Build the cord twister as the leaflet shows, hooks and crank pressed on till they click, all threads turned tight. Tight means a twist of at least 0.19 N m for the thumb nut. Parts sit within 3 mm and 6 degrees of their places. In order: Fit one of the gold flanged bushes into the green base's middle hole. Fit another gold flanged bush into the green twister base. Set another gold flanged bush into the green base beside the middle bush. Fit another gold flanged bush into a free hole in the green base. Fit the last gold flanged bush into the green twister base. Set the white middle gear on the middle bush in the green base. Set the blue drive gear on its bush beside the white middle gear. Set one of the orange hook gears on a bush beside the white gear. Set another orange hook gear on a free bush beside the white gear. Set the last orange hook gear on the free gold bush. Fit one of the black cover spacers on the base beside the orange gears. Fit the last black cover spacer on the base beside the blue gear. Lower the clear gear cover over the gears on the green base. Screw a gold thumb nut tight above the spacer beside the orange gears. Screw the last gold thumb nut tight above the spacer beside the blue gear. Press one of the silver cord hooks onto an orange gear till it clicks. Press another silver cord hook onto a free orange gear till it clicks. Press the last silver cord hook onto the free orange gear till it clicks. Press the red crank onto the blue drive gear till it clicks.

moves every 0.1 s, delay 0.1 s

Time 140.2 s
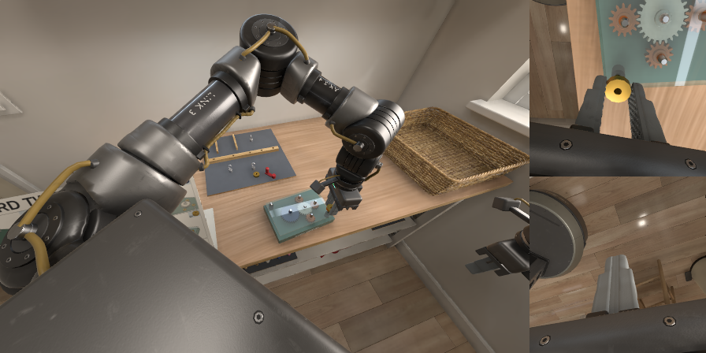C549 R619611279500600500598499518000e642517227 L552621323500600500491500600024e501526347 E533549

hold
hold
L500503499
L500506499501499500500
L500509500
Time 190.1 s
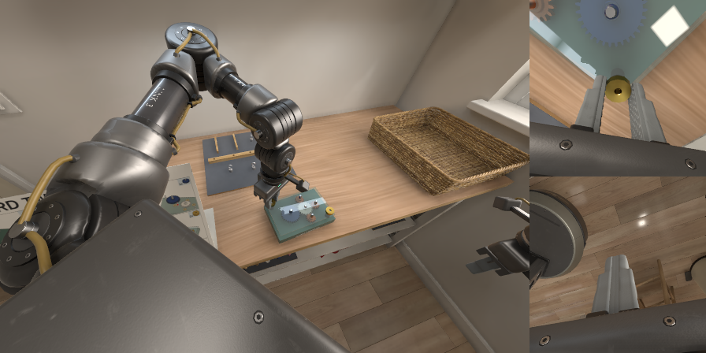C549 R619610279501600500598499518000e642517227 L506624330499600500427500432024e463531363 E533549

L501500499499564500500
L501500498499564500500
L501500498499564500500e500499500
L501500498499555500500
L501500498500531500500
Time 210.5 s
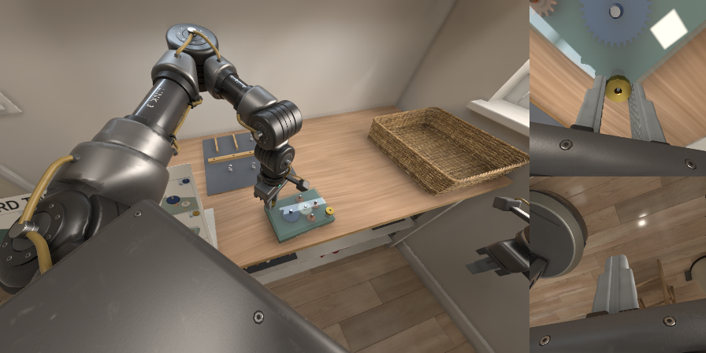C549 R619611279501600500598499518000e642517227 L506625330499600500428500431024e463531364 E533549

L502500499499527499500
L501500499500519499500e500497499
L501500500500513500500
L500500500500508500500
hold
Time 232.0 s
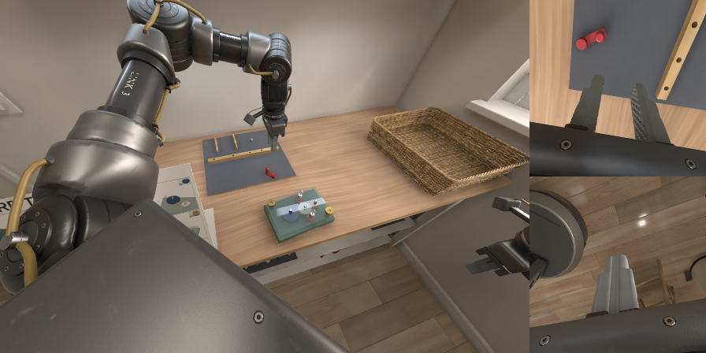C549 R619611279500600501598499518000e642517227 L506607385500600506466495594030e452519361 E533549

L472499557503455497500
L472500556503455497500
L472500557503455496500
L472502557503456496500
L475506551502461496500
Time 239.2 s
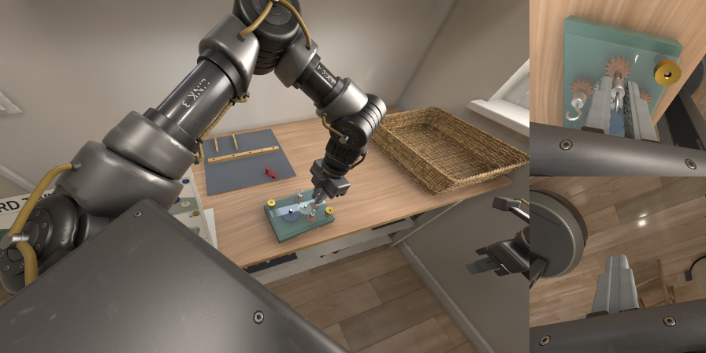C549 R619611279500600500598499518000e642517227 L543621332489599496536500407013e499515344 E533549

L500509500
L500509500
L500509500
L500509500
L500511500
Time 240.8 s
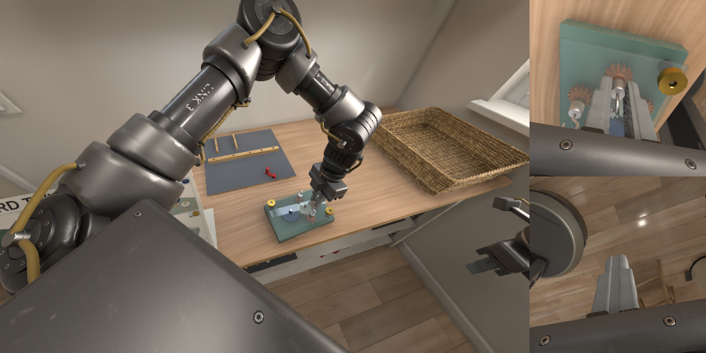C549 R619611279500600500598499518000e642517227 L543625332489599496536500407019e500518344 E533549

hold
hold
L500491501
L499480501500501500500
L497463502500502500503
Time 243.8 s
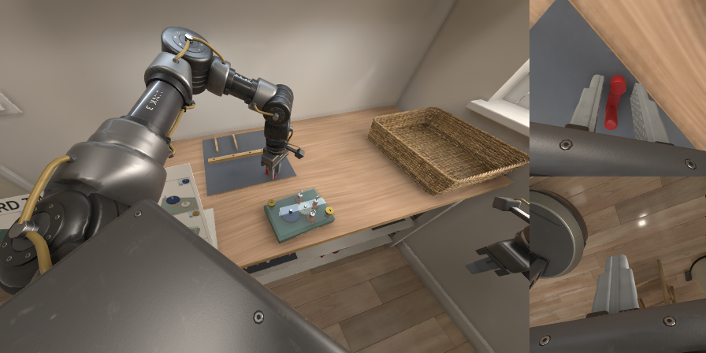C549 R619611279500600500598499518000e642517227 L510634369500600500441500420029e457534365 E533549

hold
hold
L499500500500500500478
hold
hold
hold
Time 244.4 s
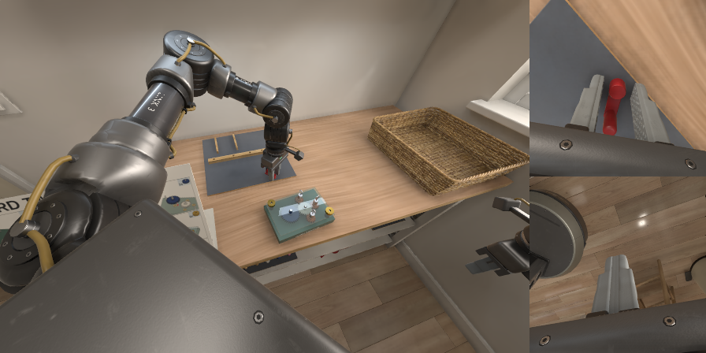C549 R619611279500600500598499518000e642517227 L510635369500600500441500420016e457534365 E533549

hold
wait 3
L500492500
L500483500
L501467500
L501454498500498500500
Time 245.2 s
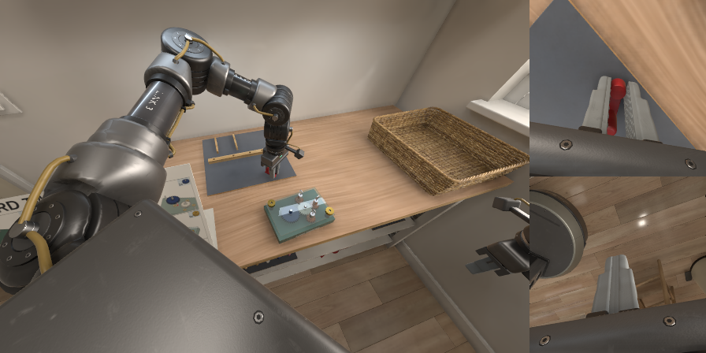C549 R619611279500600500598499518000e642517227 L510632369500600500441500420016e457533364 E533549

L503447488500491500500
L506451474500483500500e498468490
L510468459500472500500e507479492
L513485448499463501500e516488494
L515497443499459501500
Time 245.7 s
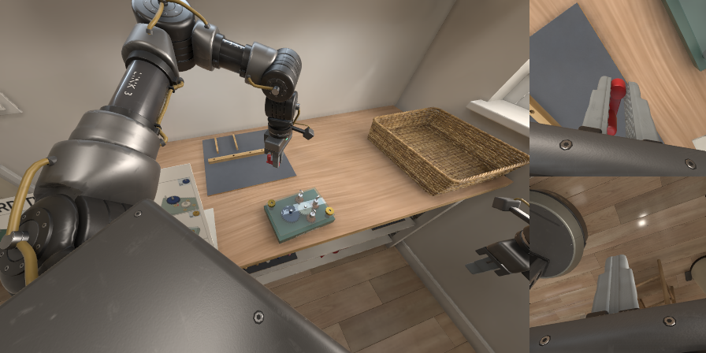C549 R619611279500600500598499518000e642517227 L513609360501600501460501408016e455519361 E533549

L516500442499459500500
L515504442500459500500
L513508446499461500500
L510517458499470500500
L507524471499480500500
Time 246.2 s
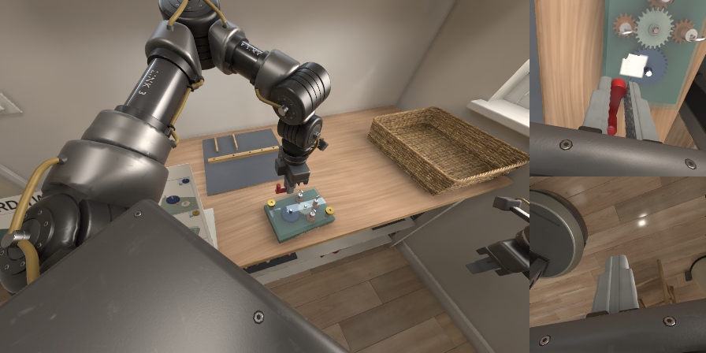C549 R619610279500600501598499518000e642517227 L520610330500600500535500406016e473519358 E533549

L504526485500489500500e520516500
L501520494500495499500e511512500
L500511499
hold
hold
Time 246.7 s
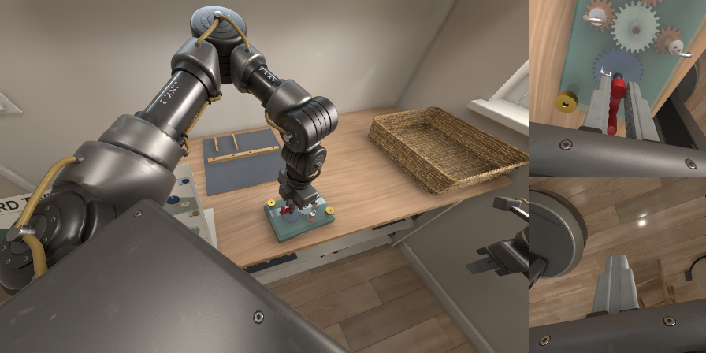C549 R619611279500600500598499518000e642517227 L522620324500600500548500412016e479525358 E533549

L500500500
hold
L500502500
L500505500
L500509500
L500510500
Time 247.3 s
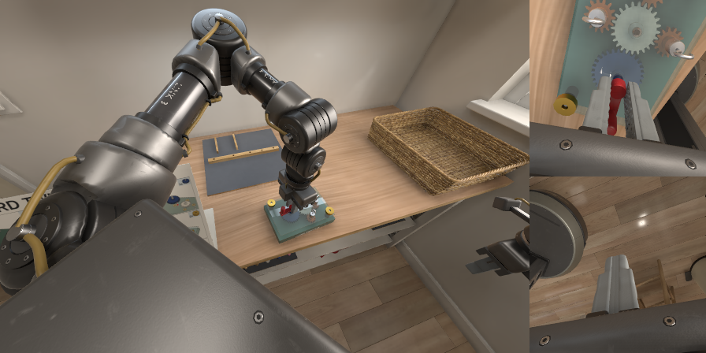C549 R619611279500600500598499518000e642517227 L522621324500600500548500412016e479526358 E533549

L500510500
L500509500
L500509500
L500510500
L500511500
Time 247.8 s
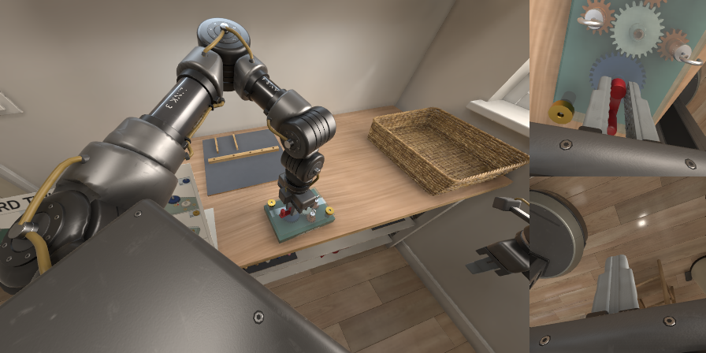C549 R619611279501600501598499518000e642517228 L522624324500600501548500412016e480529359 E533549

L500509500
L500506500
L500500500
L500498500
L500497500
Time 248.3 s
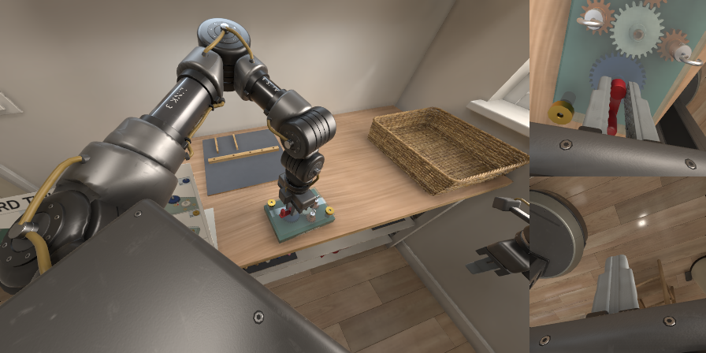C549 R619611279500600501598499518000e642517227 L522624324500600500548500412016e480529359 E533549

hold
hold
hold
L500500500
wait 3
L500500500500500500511
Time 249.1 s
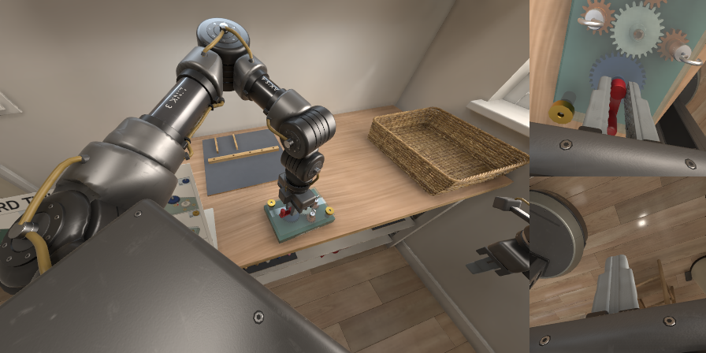C549 R619611279500600501598499518000e642517227 L522624324500600500548500412016e480529359 E533549

hold
hold
hold
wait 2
L500490500
L499478499
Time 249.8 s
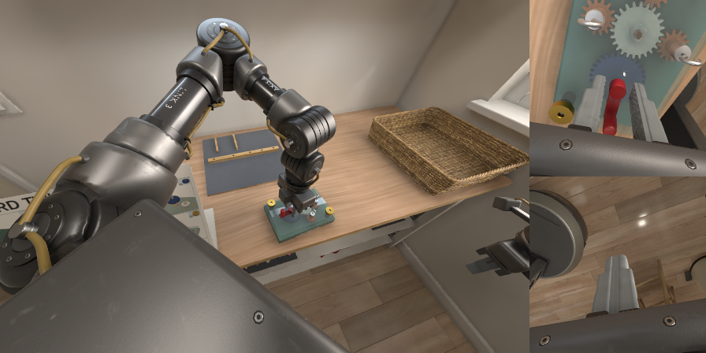C549 R619611279500600500598499518000e642517227 L522624324500600500548500412027e479528359 E533549

L498460494
L496448487500500501533
L495442480
L493446476e489454481
L494458479
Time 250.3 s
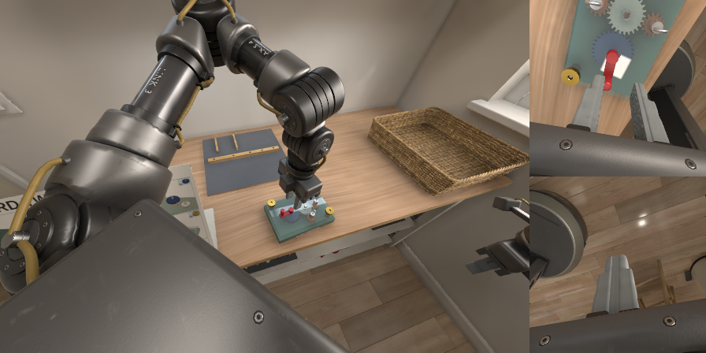C549 R619611279500600500598500518000e642517227 L520601318500600500548500412042e474508352 E533549

L496473486
L498487493
L499496498
hold
hold
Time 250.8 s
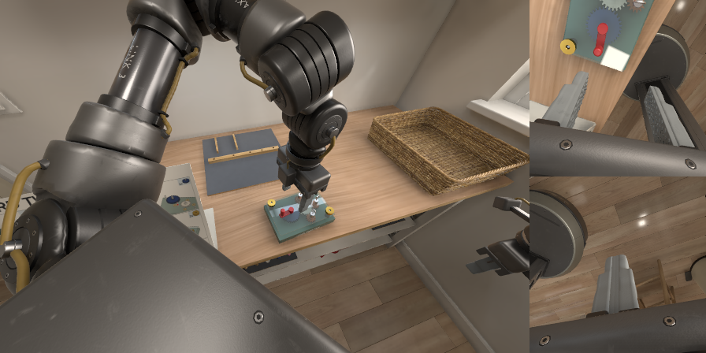C549 R619611279500600500598499518000e642517227 L519591313500600500548500412060e473502349 E533549

hold
hold
hold
hold
hold
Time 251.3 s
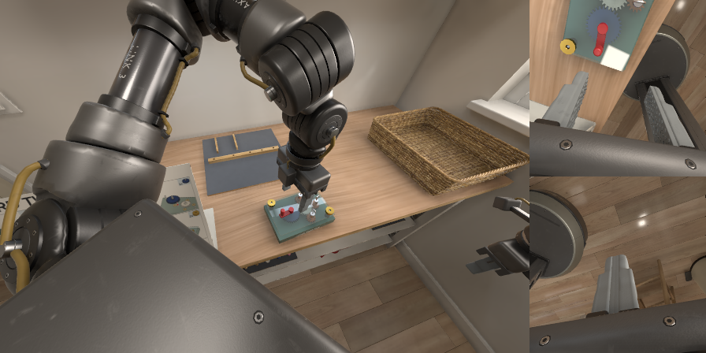C549 R619610279500600501598499518000e642517227 L519591313499600500548500412060e473502349 E533549

hold
hold
hold
hold
hold
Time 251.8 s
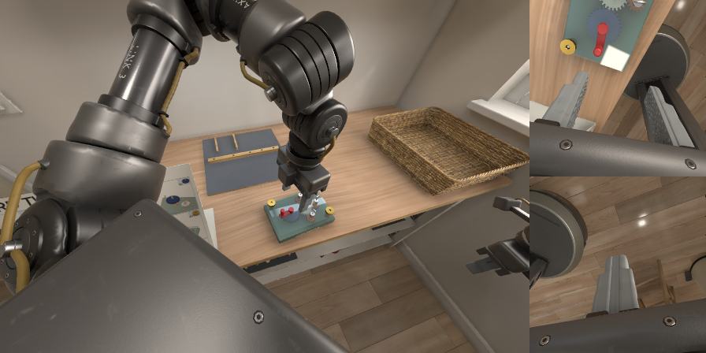C549 R619611279500600500598499518000e642517227 L519591313499600500548500412060e473502349 E533549

done
